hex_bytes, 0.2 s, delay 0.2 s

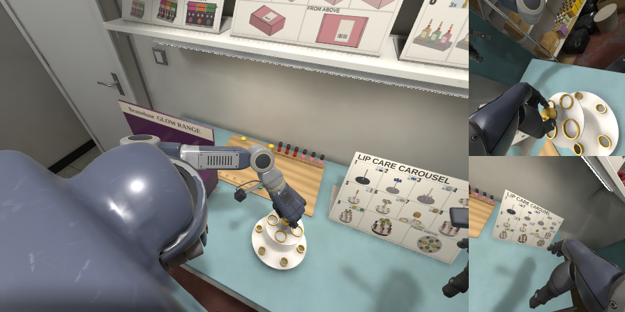R 419 411 112, 0 100 0, 77 0 63, 96, tips 15 -12 123, 21 106 124, 4 106 125, -13 107 122, -28 104 102. L 162 589 294, 17 98 11, -63 3 77, 13, tips 15 -27 124, 15 -66 125, 6 -45 63, -10 -43 56, -22 -42 51. Base. Head 51 46. Camera 788, 0 72 70, 100 0 0

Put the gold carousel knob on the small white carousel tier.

8008008008008008000008008008008008008008008008008008008008008008007FE80E7FC902823CCCFFF800800800800800800800800800800800800800800800800800800800800
